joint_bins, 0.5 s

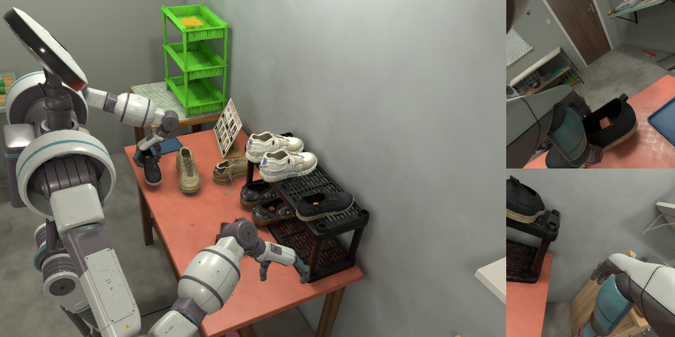R joints 9 58 -11 124 15 -79 65, 568 -444 249, 15 -8 -99, 85 -50 17, 108, tips 22 -7 153, 30 122 154, 6 122 154. L joints 35 66 -50 91 78 -105 -163, 409 559 81, 1 1 -100, 100 -4 1, 59, tips 21 -16 153, 29 -94 154, 6 -98 154. Torso joints 562. Base. Camera -20 -1189 1399, 40 69 -61, 88 -46 7

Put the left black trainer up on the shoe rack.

128 128 128 128 128 128 128 232 128 128 128 128 128 128 128 128 128 133 131 149 161 173 117 215 78 129 125 127 128 131 128 128 132 128 128 128 128 128
